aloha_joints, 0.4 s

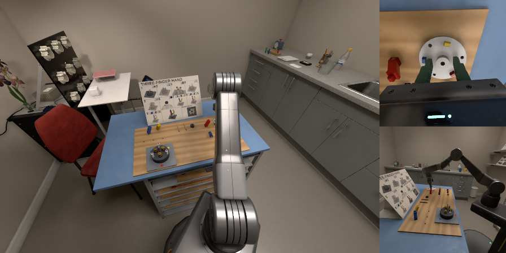R joints -29 65 46 -3 79 -20, 666 252 42, -13 -13 -98, 77 -64 -1, 42. Torso joints 468. Base. Head 31 43. Camera -96 45 676, 62 38 -68, 52 -85 0
[-0.510, 1.137, 0.797, -0.052, 1.383, -0.348, 0.38, 0.468, 0.000, 0.000, 0.000, 0.549, 0.749]

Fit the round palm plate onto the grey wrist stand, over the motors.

[-0.512, 1.139, 0.802, -0.056, 1.379, -0.345, 0.02, 0.469, 0.000, 0.000, 0.000, 0.548, 0.749]
